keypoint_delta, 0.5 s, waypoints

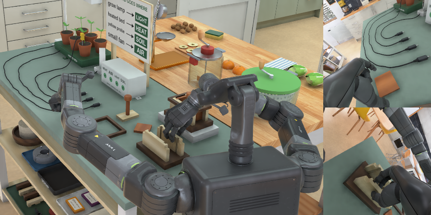R 89 876 1428, -21 95 22, -74 -1 -67, 11, tips 16 36 123, 23 63 125, 4 61 124, -10 40 66, -21 39 59. L -320 915 1634, 16 97 18, 73 1 -69, 58, tips 15 2 124, 15 -97 126, 7 -44 74, -10 -40 66, -21 -39 60. Base. Camera 947, 2 47 88, 100 -5 0

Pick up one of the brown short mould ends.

R501496500514499512486499487t499488501i501509501m501509501r500500500l500500500 L500520499484499517517499486t500492500i500508500m500500500r500500500l500500500 B500500500
